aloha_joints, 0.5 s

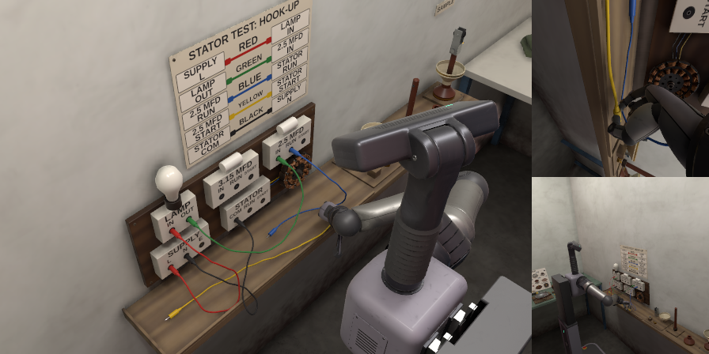R joints 29 73 115 120 4 75 -132, 424 -335 25, 2 -66 -75, 100 7 -3, 2, tips 14 28 91, 16 48 92, 6 38 52, -8 36 47. Torso joints 822. Base. Camera -167 515 1181, 52 -50 -70, -70 -71 -1
[0.500, 1.281, 2.008, 2.094, 0.063, 1.307, -2.303, 0.03, 0.014, 0.028, 0.091, 0.016, 0.048, 0.092, 0.006, 0.038, 0.052, -0.008, 0.036, 0.047, 0.822, 0.000, 0.000, 0.000]

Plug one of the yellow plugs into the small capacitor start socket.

[0.463, 1.393, 1.962, 2.220, 0.017, 1.299, -2.235, 0.00, 0.015, 0.037, 0.087, 0.016, 0.040, 0.087, 0.006, 0.038, 0.053, -0.008, 0.035, 0.047, 0.822, 0.000, 0.000, 0.000]
